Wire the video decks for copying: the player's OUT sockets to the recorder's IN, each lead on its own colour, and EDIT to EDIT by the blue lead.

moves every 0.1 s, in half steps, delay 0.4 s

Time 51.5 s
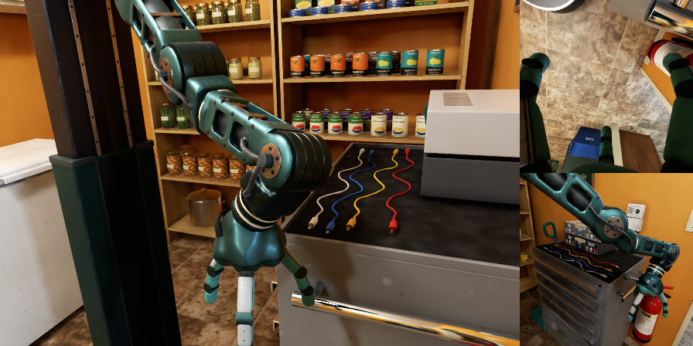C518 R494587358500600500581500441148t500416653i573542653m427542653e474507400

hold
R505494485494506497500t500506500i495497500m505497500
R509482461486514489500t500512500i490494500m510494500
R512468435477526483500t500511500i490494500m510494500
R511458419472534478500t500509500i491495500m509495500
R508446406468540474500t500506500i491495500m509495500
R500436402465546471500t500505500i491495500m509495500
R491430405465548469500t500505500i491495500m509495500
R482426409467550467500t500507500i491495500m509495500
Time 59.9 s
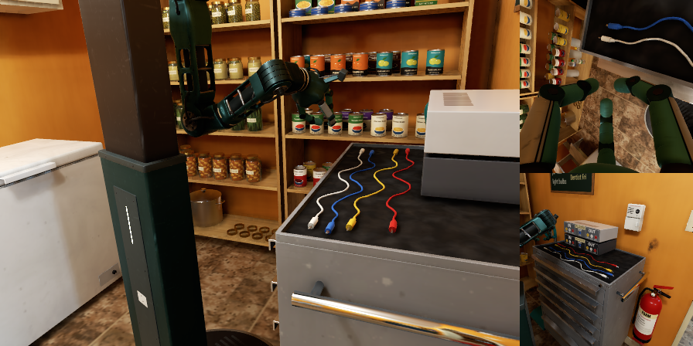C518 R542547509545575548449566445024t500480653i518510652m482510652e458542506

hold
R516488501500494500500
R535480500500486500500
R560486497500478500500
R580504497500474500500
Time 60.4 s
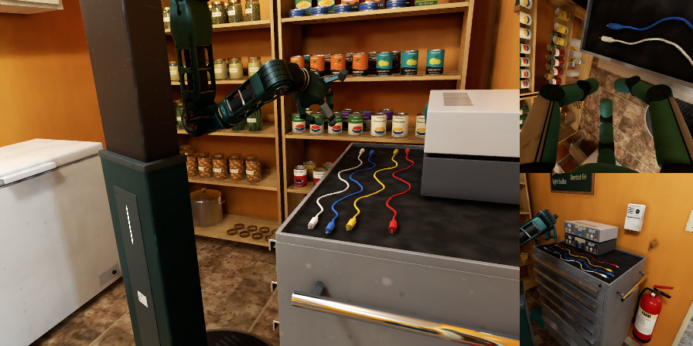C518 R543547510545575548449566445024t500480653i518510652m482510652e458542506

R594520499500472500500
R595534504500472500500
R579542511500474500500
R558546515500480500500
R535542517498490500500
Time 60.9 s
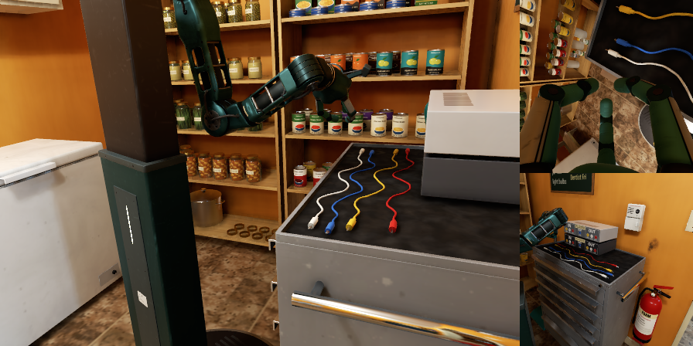C518 R556546510536575555459566437024t500480653i518510652m482510652e473541497

R518532514498496498500
R505518507
R500506502500500500500
hold
hold
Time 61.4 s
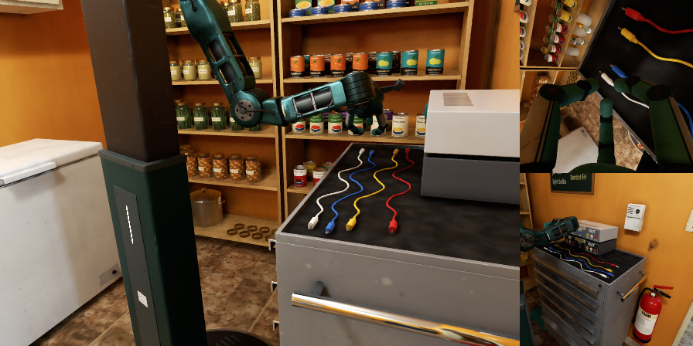C518 R573556513525576560471565430024t500480653i518510652m482510652e492534491

R503520494500502500500
R506540491500504500500
R507546495
R506540503500502500500
R503524505
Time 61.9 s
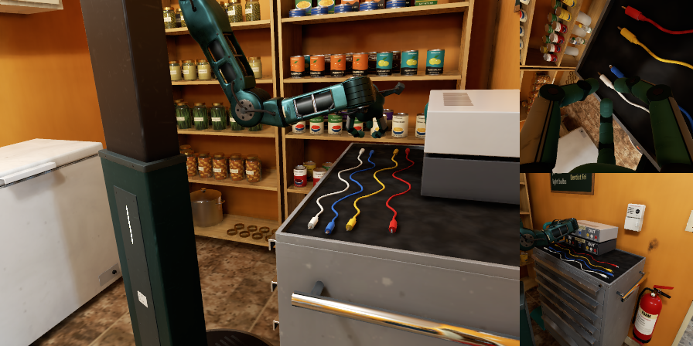C518 R573558513525576561471566430024t500480653i518510652m482510652e493534491

R502510502
hold
hold
R504508511
R510516524
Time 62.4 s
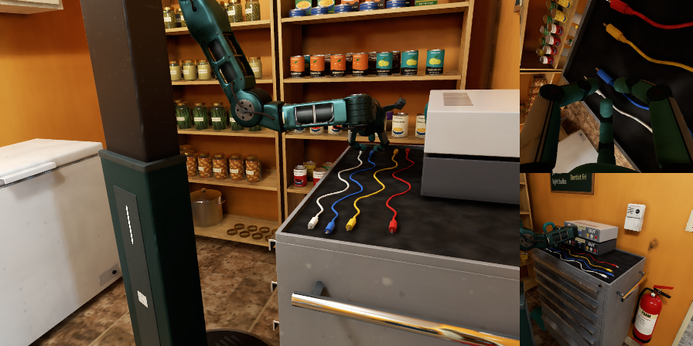C518 R574567513526575560470566431024t500480653i518510652m482510652e493534491

R513520531500498500500
R511518529
R508518520
R504516511t500503500i498499500m502499500
R501512504t500505500i493496500m507496500
R500510502t500505500i496498500m508495500
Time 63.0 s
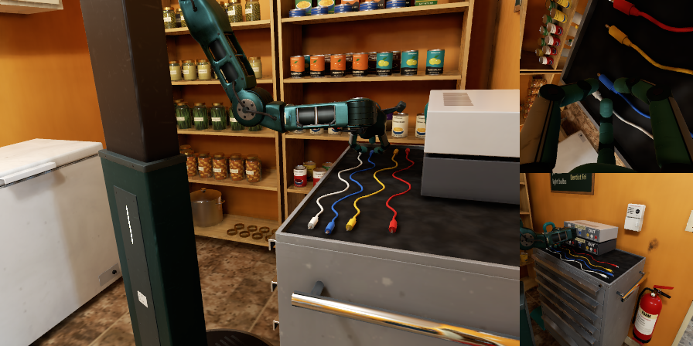C518 R576570517526575560470566431024t500480653i518510652m482510652e494534492

R500512502t500505500i496498501m503498501
R500514502i501500500m499500500
R500516502t500504498i495497498m504498498
R499518504t500508496i490494495m510494495
Rt500511494i485491492m515491492
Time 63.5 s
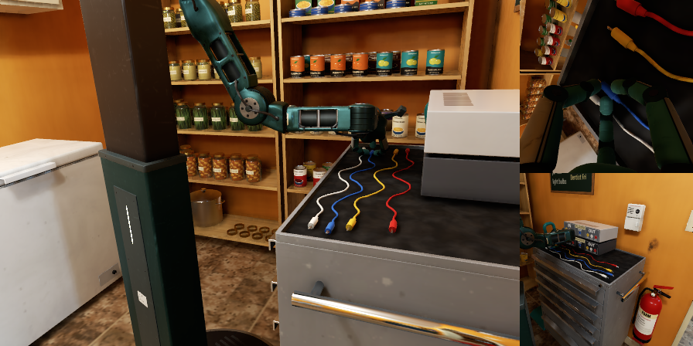C518 R577573520526575560471566431013t500485653i513507652m488507652e495533493

R500514502
R500508502
R500500502
hold
Rt500502499
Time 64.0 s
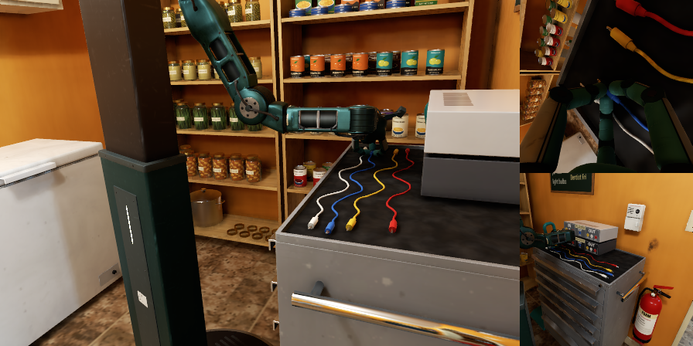C518 R577574520527575561471566431005t500493649i511507651m489506651e495533493

R498500502
hold
hold
hold
hold
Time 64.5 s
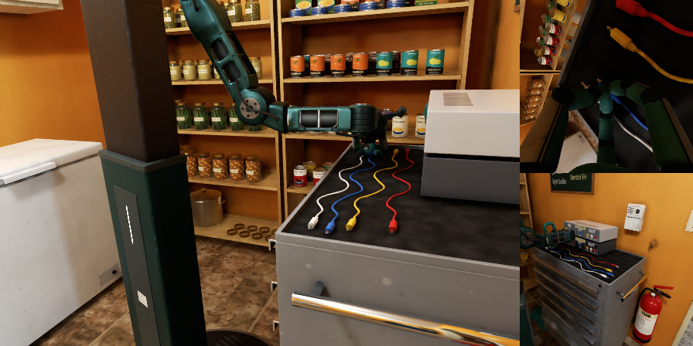C518 R577574520526575560470566431003t500496648i511507652m490506652e495534493

hold
R500498500
R500486500499502494500
R498474498499506486500
R497472493502514480500
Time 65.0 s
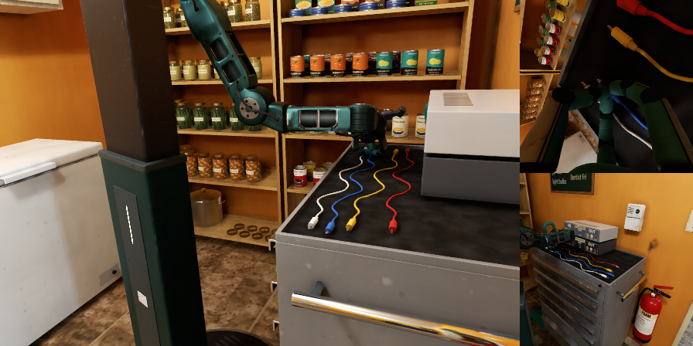C518 R577574520526575560470566431003t500496648i511507652m490506652e495534493

R496476491504522476500
R495480485509532475500
R495482481511536476500
R498486477514540480500
R499490475514542482500
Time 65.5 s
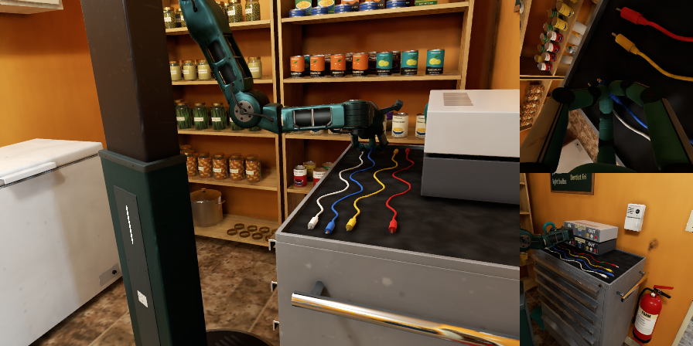C518 R577569519535573559473568432003t500496648i511507652m490506652e490536494

R499494473513542484500
R499494471512542488500
R500494467512544492500
R500496465511546494500
R501500462511546496500
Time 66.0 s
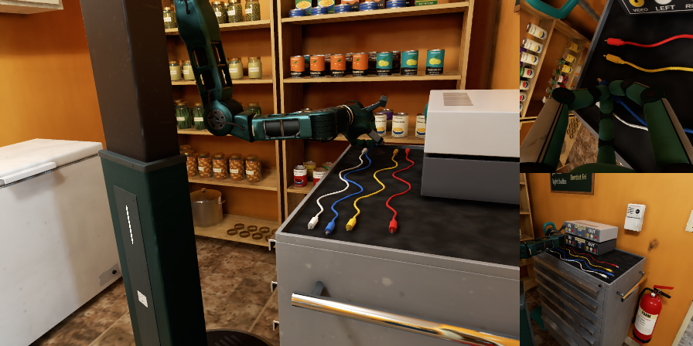C518 R577565514566558548467580449003t500496648i511507652m490506652e472541500

R502500460508546500500
R504502456507546505500
R507502454509546508500
R509502453508546512500
R509502451507544518500
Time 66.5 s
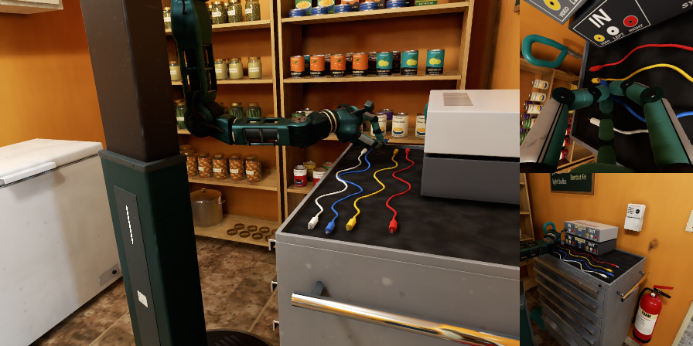C518 R578563504585548523457587474003t500496648i511507652m490506652e459542505

R514504450508540522500
R517502450510538524500
R521502453511534527500
R526502458511528527500
R529502467508520520500
